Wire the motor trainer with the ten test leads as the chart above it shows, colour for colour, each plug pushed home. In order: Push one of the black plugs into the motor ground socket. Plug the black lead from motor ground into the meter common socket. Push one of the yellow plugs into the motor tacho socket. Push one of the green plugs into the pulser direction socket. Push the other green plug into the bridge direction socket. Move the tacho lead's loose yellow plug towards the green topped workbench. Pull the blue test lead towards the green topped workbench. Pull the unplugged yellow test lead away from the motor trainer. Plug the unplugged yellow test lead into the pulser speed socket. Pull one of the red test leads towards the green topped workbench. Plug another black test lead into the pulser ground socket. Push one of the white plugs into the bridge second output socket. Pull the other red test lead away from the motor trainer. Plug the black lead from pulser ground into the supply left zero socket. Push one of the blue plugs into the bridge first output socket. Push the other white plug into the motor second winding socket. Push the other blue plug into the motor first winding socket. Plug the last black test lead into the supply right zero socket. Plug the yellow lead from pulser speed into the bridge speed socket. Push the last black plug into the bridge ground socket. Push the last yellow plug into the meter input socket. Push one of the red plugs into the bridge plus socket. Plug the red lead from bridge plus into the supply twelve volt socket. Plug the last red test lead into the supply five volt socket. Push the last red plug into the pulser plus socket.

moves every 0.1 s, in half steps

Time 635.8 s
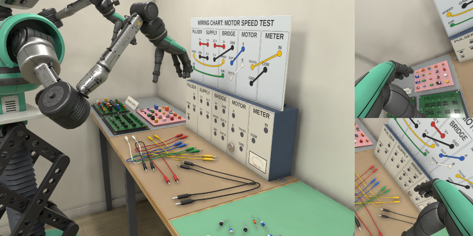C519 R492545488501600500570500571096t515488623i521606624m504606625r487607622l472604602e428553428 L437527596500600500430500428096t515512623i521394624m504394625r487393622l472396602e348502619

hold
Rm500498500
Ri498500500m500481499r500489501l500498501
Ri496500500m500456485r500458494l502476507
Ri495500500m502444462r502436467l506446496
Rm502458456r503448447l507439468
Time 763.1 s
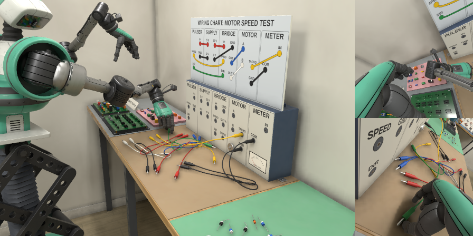C519 R489626583510599504542500409027t515517625i515576625m507543574r490540566l479539560e443566526 L441542590500600500430500428096t515512623i521394624m504394625r487393622l472396602e364540612

hold
R496500502
R496498507
R495496509
R496494507
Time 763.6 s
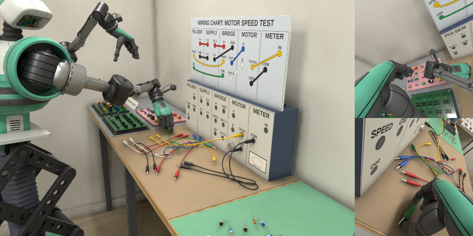C519 R488626584510599505542500409027t515517625i515576625m507543574r490540566l479539560e442566528 L441542590500600500430500428096t515512623i521394624m504394625r487393622l472396602e364540612

R498496503
hold
hold
hold
R499474497500498500500t500507500i500494500
R500452493500494500500t500512500i500488500
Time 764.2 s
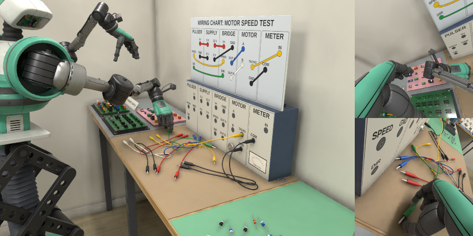C519 R488624585510599504542500409026t515518625i515575626m507543574r490540566l479539560e442566528 L441542590500600500430500428096t515512623i521394624m504394625r487393622l472396602e364540612

R502458489500482500500t500513500i500488500
R503480488500472500500t500505499i500495499m500500499l500500499
R501494487500464500500t500501500i500498500m499500500l501500500e535510449
R501496487500462500500t500500499i500498500l501500500
R502500485500460500500t500505499i501493499m500500499r500500499l500500499
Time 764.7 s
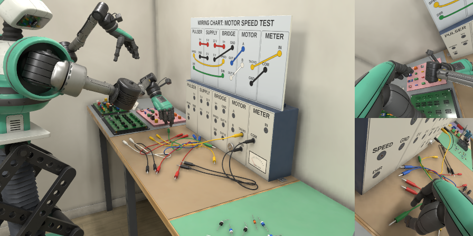C519 R488618582509599507563500422010t515528624i515565626m506543574r490541566l479539560e451567516 L441542590500600500430500428096t515512623i521394624m504394625r487393622l472396602e364540612

R502500485500462500500t499500500i500499500m500501500r499500500l499500500
R501498487500462500500t500503500i500496499
R501500487500462500500t500499501i500502501m500500501r500500501l500500501
R501500487500462500500t500502500i500498500l501500500
R502500485500462500500t500499500i500502500
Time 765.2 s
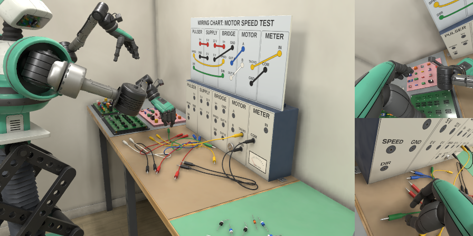C519 R489618579506599509585499448006t515531624i516561625m506544574r490540566l478539560e457569503 L441542590500600500430500428096t515512623i521394624m504394625r487393622l472396602e364540612

R501500487500462500500
R501500487500462500500e521490450
R501498487500462500500
R503498488500466500500
R501500491500478500500
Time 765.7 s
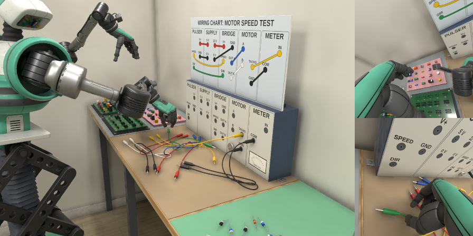C519 R489618576504599510597499476007t515530624i516562625m506544574r490540566l479539559e462567491 L441542590500600500430500428096t515512623i521394624m504394625r487393622l472396602e364540612

R500500496
hold
hold
hold
R499504513499488502500
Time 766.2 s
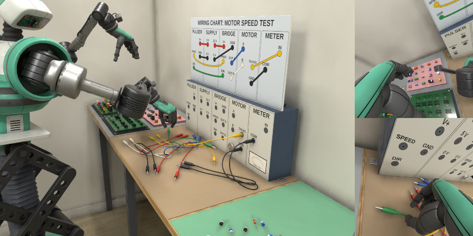C519 R489618575503599510598499482007t515530624i516562625m506544574r490540566l479539559e462567489 L440542590500600500430500428096t515512623i521394624m504394625r487393622l472396602e364540612

R501510526499476502500
R499516532502470501500
R498518531502472501500
R498526522500482500500
R499530513500490500500
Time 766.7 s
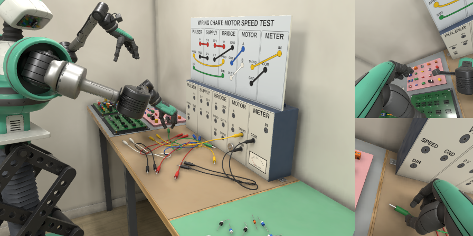C519 R489622581499599510600500502007t515530624i516562625m506544574r490540566l479539559e461568491 L441542590500600500430500428096t515512623i521394624m504394625r487393622l472396602e364540612

R500528504
R499520502
R498512499
hold
Rt500501500
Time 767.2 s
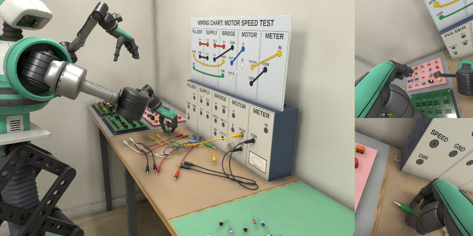C519 R489627582499599510600500505007t515530624i516562625m506544574r490540566l479539559e460569491 L440542590500600500430500428096t515512623i521394624m504394625r487393622l472396602e364540612

Rt500505499i500496499m500500499r500500499l500500499
Rt501509498i501492498m500500497r500500497l500500497
Ri501493498
Rm500500497r500500497
Rm500500497r500500497l501501498
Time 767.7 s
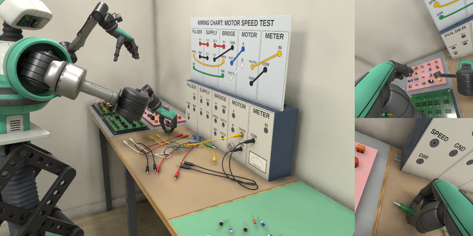C519 R488627582499599510600500505001t515535623i516558624m506544571r490540563l479539557e460570491 L440542590500600500430500428096t515512623i521394624m504394625r487393622l472396602e364540612

Rm500500497l501501498
Rm500500497r500500497l501501498
Rm500500497r500500497l500500498
Rm500500497l500500498
Rm500500497r500501498l500500498
Rm500500497l500501498
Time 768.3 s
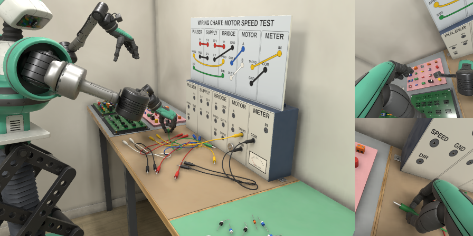C519 R488627582499599510600500505001t515535623i516558624m507544566r491540558l479540553e460570491 L440542590500600500430500428096t515512623i521394624m504394625r487393622l472396602e364540612

Rm500501498r499501499
Rr499501499
hold
Rr500501499
Rr500501499
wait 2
Rt500506499i500496499m500500499
R500498500l500501500
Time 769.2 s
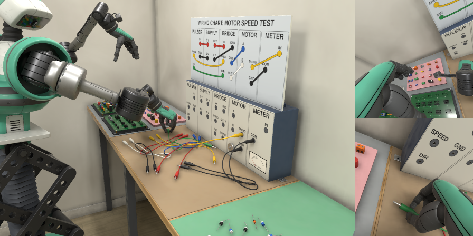C519 R488627582499599510600500505001t515535624i516558624m507545564r490542557l479541551e460570491 L440542590500600500430500428096t515512623i521394624m504394625r487393622l472396602e364540612

hold
R502496501t500506498i501494498
R500494500
R500490500r500501499
R500486500
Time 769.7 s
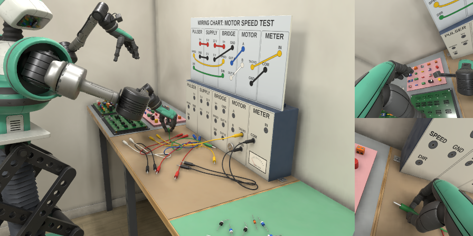C519 R489626582499599510600500505000t515536623i516558624m507545563r490543556l478542551e460569491 L441542590500600500430500428096t515512623i521394624m504394625r487393622l472396602e364540612

R501482503e504488500
R498478515505506499500
R497474533510512499500
R499472544512516500500
R506470548510518499500
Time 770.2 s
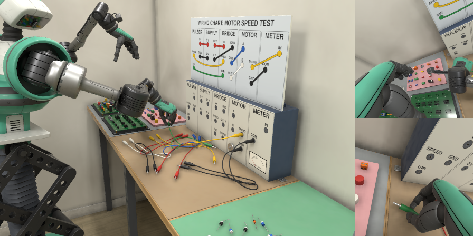C519 R489621588501599516600500498000t515536623i516558624m507545563r490543556l478542551e460568496 L441542590500600500430500428096t515512623i521394624m504394625r487393622l472396602e364540612

R512470547510518499500
R513470545509518501500
R510476529508524502500
R508484514509532505500
R507492497509536508500
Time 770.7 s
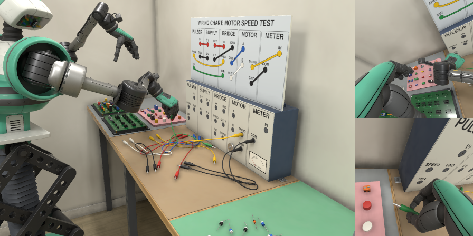C519 R491614597503597523597502478000t514536623i516558624m507545563r490543556l478542551e456567507 L441542590500600500430500428096t515512623i521394624m504394625r487393622l472396602e364540612

R504498489508538510500e496498511
R501502482508538510500t502506499i501494499
R502500480508536510500
R502500480507536511500
R502500480507536511500t502507498i501492498
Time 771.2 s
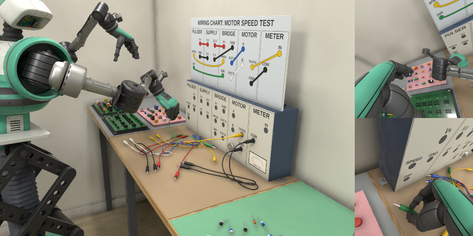C519 R492614593503595530583515446000t515536624i516558625m507545563r490543556l478542551e455567508 L441542590500600500430500428096t515512623i521394624m504394625r487393622l472396602e364540612

R501500482507538511500
R502502480507538511500
R500502481507536511500
R501502479507536511500
R501500482507536511500
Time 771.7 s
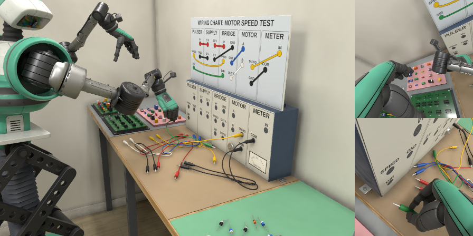C519 R493615589504594535562525425000t515536624i516558625m507545563r490543556l478542551e454569509 L441542590500600500430500428096t515512623i521394624m504394625r487393622l472396602e364540612

R502500480507536511500
R502500480507536511500e499500497
R501500482508536510500e500500496
R500500488506524506500
R499502495501508503500
